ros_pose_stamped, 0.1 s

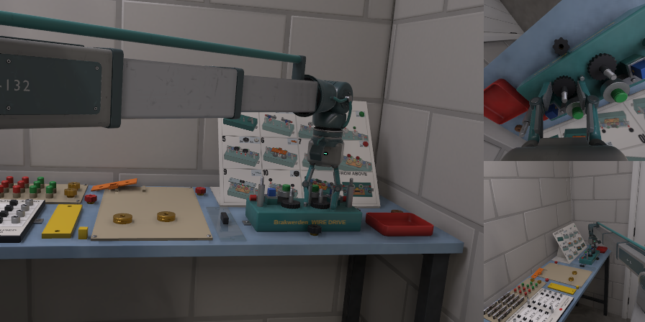R 588 -698 53, 0 0 -100, 50 86 0, 45. Base. Camera -416 -306 331, 96 -20 -19, -19 -98 6
pose: {position: {x: 0.5882, y: -0.6981, z: 0.0531}, orientation: {x: -0.260, y: -0.966, z: -0.002, w: 0.000}}
gripper: {position: 0.0452}
base: {forward: 0.0000, left: 0.0000, turn_left: 0.000}

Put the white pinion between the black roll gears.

pose: {position: {x: 0.5882, y: -0.6981, z: 0.0611}, orientation: {x: -0.260, y: -0.966, z: -0.002, w: 0.000}}
gripper: {position: 0.0530}
